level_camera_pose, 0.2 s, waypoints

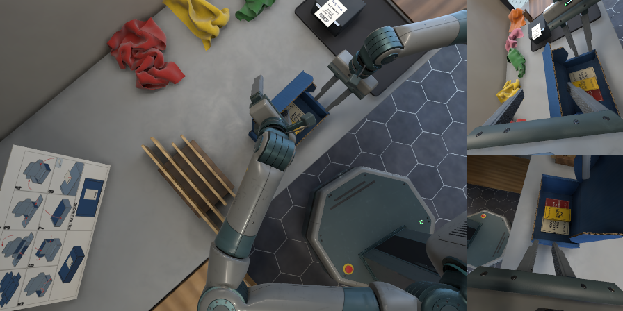R 280 1025 271, -31 90 -29, -69 0 73, 36. L 106 905 250, 8 76 65, 62 48 -63, 114. Base. Camera 1858, 0 99 10, 100 0 0
R570756318469590471431500573036 L527726313508576565562548437114 B500500500

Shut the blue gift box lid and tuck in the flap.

R571761318471592473431499573036 L533728310539582541569503428122
